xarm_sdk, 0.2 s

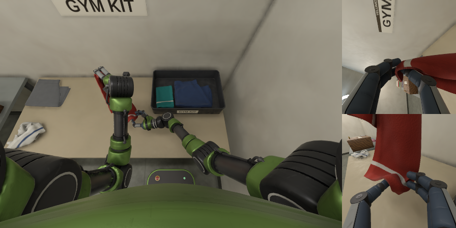R 488 231 180, 51 81 -31, 85 -53 0, 32, tips 0 -25 145, 12 25 147, -12 24 147. L 548 321 520, 70 70 -14, -10 -10 -99, 0, tips 0 7 145, 12 -4 146, -12 -5 148. Base. Head 0 64. Camera 96 1 1028, 44 0 -90, 0 -100 0
right.set_servo_cartesian([488.1, 230.7, 180.0, 179.7, -72.2, 58.0])
right.set_gripper_position(217)
right.move_thumb(0.0, -25.2, 145.4)
right.move_index(11.5, 24.5, 146.6)
right.move_middle(-11.5, 23.7, 146.6)
left.set_servo_cartesian([548.3, 320.7, 519.7, -98.0, -0.2, -45.3])
left.set_gripper_position(0)
left.move_thumb(0.0, 7.1, 145.3)
left.move_index(11.5, -4.4, 146.4)
left.move_middle(-11.5, -5.3, 147.6)
base.move(0.0, 0.0, 0.0)
head.move(-0.1, 64.0)

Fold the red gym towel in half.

right.set_servo_cartesian([488.1, 230.6, 180.1, 179.7, -72.2, 58.0])
right.set_gripper_position(214)
right.move_thumb(0.0, -25.1, 145.4)
right.move_index(11.5, 24.4, 146.7)
right.move_middle(-11.5, 23.5, 146.7)
left.set_servo_cartesian([548.2, 320.8, 519.8, -97.9, -0.1, -45.3])
left.set_gripper_position(1)
left.move_thumb(0.0, -24.1, 125.1)
left.move_index(11.5, 20.1, 132.2)
left.move_middle(-11.5, 21.9, 132.0)
base.move(0.0, 0.1, 0.0)
